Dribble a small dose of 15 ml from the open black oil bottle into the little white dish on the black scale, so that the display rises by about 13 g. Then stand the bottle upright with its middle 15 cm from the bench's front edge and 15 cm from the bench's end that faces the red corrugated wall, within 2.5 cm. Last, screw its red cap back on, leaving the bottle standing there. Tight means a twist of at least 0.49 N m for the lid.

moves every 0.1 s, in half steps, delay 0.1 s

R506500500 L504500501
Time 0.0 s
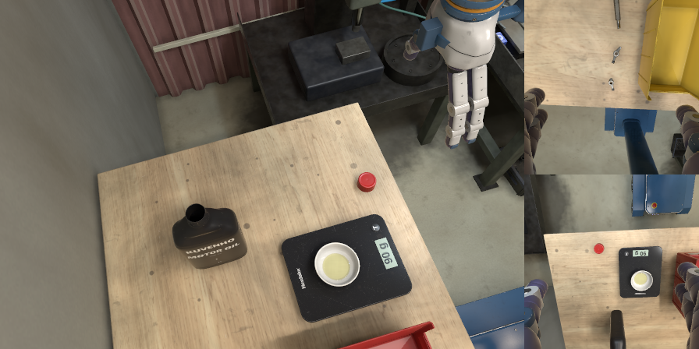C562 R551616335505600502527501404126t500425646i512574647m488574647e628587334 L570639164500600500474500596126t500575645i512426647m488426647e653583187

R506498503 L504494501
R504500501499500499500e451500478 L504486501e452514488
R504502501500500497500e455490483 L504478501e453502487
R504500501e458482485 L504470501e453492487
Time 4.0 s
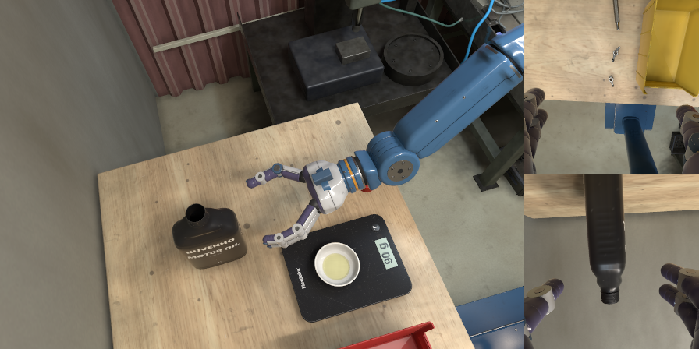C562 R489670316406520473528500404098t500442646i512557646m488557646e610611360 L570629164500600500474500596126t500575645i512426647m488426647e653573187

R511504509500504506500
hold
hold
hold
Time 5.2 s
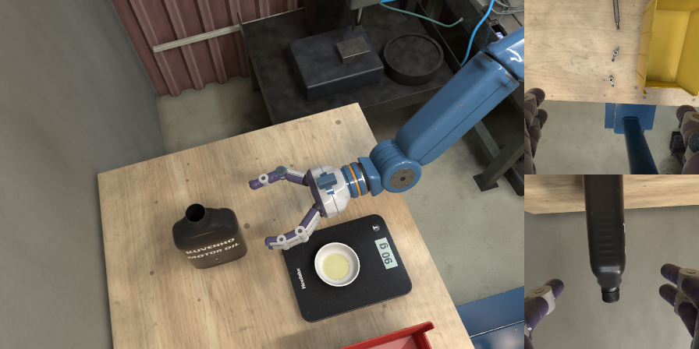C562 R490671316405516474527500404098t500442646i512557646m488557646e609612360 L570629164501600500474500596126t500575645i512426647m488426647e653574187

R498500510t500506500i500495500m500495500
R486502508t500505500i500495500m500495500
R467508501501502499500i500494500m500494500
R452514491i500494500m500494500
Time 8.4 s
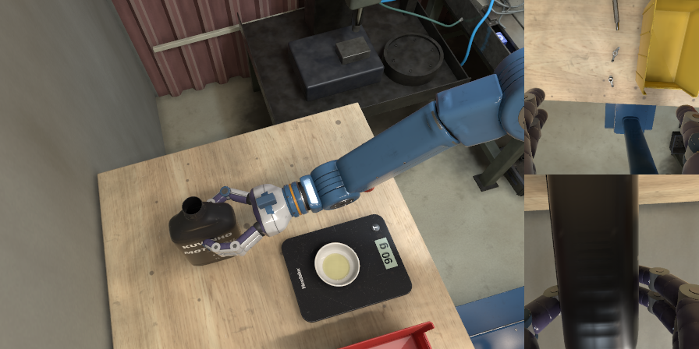C562 R465674309405517473527500404049t500459645i512525646m488525646e588612331 L569629164501600500474500596126t500575645i512426647m488426647e653574187

R508480503
hold
hold
hold
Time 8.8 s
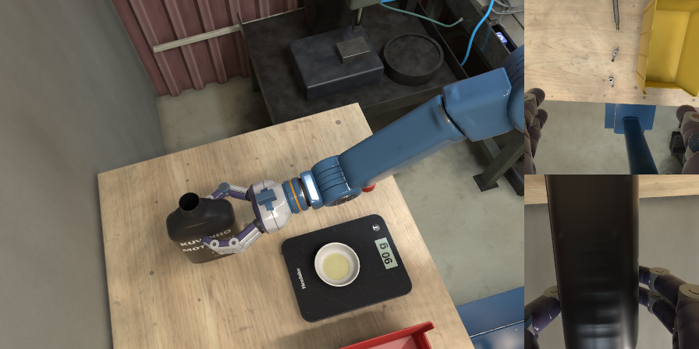C562 R465671309405517473527500404049t500459645i512525646m488525646e589610332 L569629164501600500474500596126t500575645i512426647m488426647e653573187

hold
R511490503
R513490502
hold
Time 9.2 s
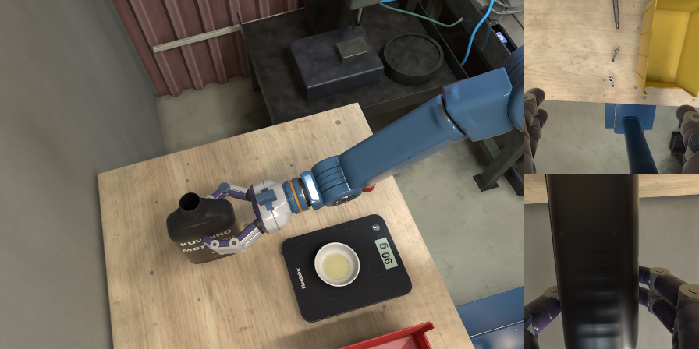C562 R465671309405516473527500404049t500459645i512525646m488525646e589610332 L569629164501600500474500596126t500575645i512426647m488426647e653573187

hold
hold
L508496500
Re471522467 L508492500e451518487
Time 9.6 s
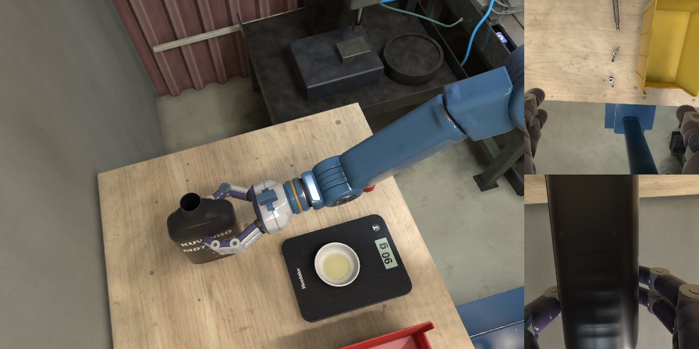C562 R465671309405516473527500404049t500459645i512525646m488525646e589609332 L569629164501600500474500596126t500575645i512426647m488426647e653573187

R508494503e469518466 L508486500e451512487
Re468516464 L508480500e451506487
Re466516466 L508476500e451502487
Re465514464 L507470501e451498487
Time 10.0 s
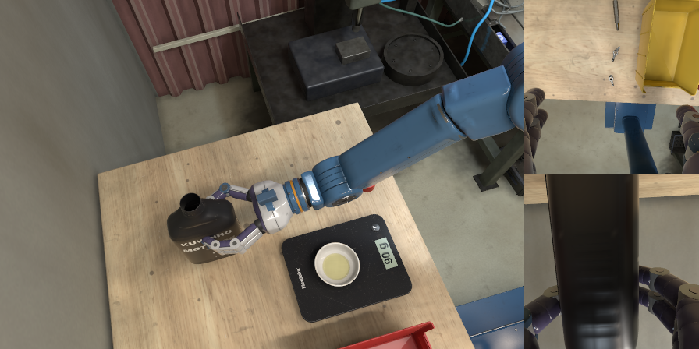C562 R465671309405516473527500404049t500459645i512525646m488525646e588608332 L569626164501600500474500596126t500575645i512426647m488426647e653571187

Re464512463 L507464501e451492487
Re462512461 L508462500e451488487
Re464512460 L508460500e451486487
Re464514460 L508456500e449484485
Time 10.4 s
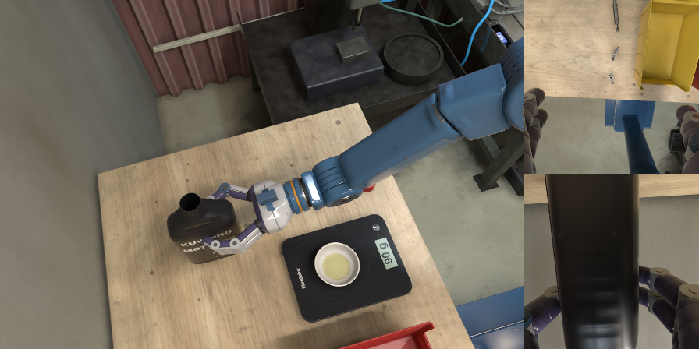C562 R465671309405516473527500404049t500459645i512525646m488525646e586605330 L569619164501600500474500596126t500575645i512426647m488426647e653564187

Re465514462 L507454501e448484487
Re466516460 L507454501e448484487
Re468518462 L508456500e449484485
Re469518460 L508456500e449484485
